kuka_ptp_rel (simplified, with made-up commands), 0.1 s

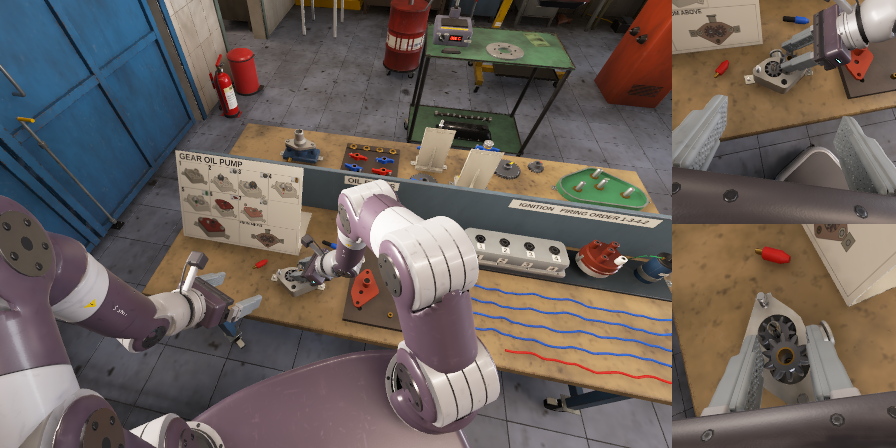R joints -4 40 63 71 132 39 7, 479 -56 84, 47 50 -73, 73 -68 0, 39. L joints 6 3 39 134 122 40 5, 359 95 283, 45 -51 -73, -75 -66 -1, 94. Torso joints 856. Base. Camera 14 -21 904, 58 -18 -79, -30 -95 0

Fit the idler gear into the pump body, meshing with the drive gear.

R: PTP_REL {A1 0.10, A2 0.48, A3 -0.12, A4 -0.33, A5 -0.30, A6 0.17, A7 0.09}
R: GRIP(29.0)
